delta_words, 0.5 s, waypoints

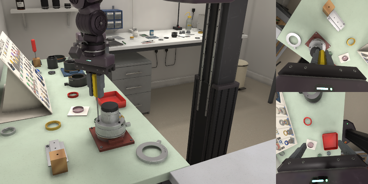R -186 296 985, 0 100 0, 91 0 41, 110. L -123 301 681, 0 100 0, -89 0 45, 20. Base. Camera 471, 0 40 92, 100 -1 0

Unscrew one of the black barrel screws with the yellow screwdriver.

R down 1 tipaway 0 L down 1 ccw 68 close 20 B500500500
